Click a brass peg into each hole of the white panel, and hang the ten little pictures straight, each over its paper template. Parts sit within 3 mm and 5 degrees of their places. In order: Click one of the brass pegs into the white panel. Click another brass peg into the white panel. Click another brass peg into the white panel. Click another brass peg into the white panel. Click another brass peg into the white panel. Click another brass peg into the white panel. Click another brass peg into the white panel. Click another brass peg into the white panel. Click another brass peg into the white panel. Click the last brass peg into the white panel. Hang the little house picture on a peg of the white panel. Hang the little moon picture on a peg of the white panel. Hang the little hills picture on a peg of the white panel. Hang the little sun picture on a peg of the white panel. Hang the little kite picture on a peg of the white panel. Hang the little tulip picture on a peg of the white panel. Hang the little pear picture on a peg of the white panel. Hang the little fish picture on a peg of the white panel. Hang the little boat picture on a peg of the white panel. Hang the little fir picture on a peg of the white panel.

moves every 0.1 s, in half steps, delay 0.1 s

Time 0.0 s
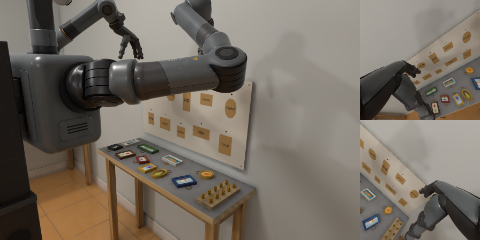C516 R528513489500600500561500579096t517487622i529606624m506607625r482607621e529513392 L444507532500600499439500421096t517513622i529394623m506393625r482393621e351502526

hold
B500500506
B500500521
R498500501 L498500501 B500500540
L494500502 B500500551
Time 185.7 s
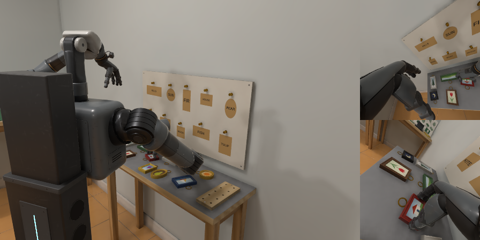C516 R462646573499600500454500589066t517508626i527590628m506593625r487540561e514610472 L412545568501600500468500405096t517513622i529394623m506393625r482393621e326539531

R500498500t500479496i502516495r500499506
R500496503t500483496i502516494r500500506
R498496507500500497500t500497499i501507497
R496498505i500499500m500501500
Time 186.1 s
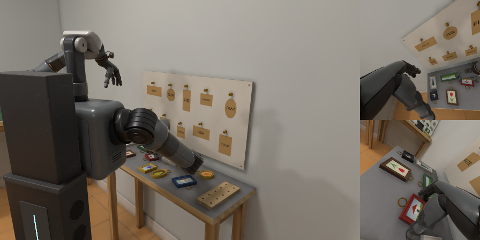C516 R462646573499600500454500589094t517490623i529602625m506599625r487540565e514610472 L412545568500600500468500405096t517513622i529394623m506393625r482393621e326539531

Rt500503501
Ri500497501
hold
hold
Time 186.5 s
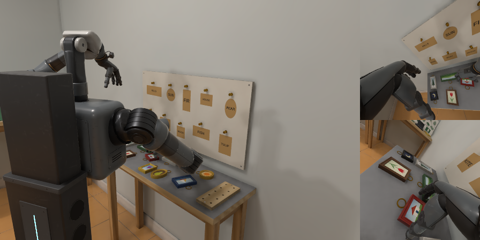C516 R462646574501600500454500589092t517492623i529601625m506600625r487541567e513610473 L412545568500600500468500405096t517513622i529394623m506393625r482393621e326539531

R500502500
R502504496500498500500
R502508493
R502510496
R500500500500500500500
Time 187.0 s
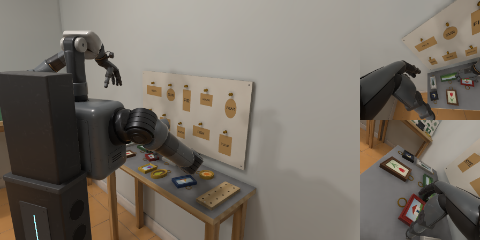C516 R462646573500600500453500588091t517493624i528600625m506601625r487541567e513610473 L412545568500600500468500405096t517513622i529394623m506393625r482393621e326539531

R500498500m500499500
hold
hold
hold
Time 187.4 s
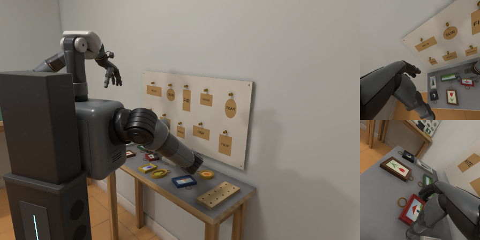C516 R462646573500600500453500588091t517493624i528600625m506600625r487541567e513610472 L412545568500600500468500405096t517513622i529394623m506393625r482393621e326539531

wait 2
R502504499498500501500
R502508499
R502512499
R500516497500500500500
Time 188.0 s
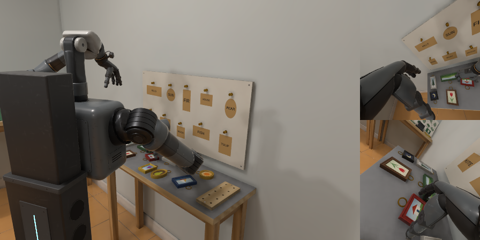C516 R462646573500600500453500588091t517493624i528600625m506601624r487541567e513610472 L412545568501600500468500405096t517513622i529394623m506393625r482393621e326539531

R500500500
hold
hold
hold
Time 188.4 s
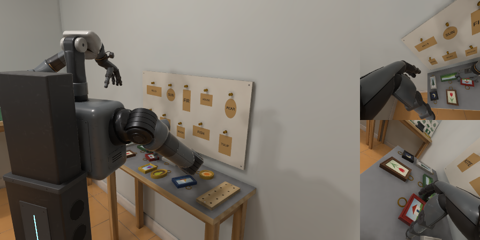C516 R462646573500600501453499588091t517493624i528600625m506600624r487541567e514610472 L412545568500600500468500405096t517513622i529394623m506393625r482393621e326539531

hold
hold
R499494498
R499490498
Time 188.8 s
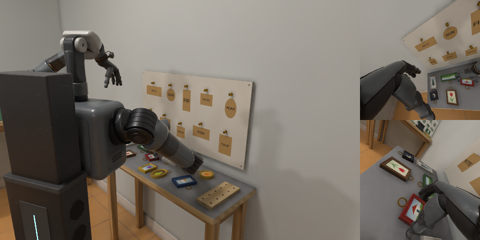C516 R462646573500600500453500588091t517493624i528600625m506601624r487541567e513610472 L412545568500600500468500405096t517513622i529394623m506393625r482393621e326539531

R500492503
R499498506499502498500
hold
hold
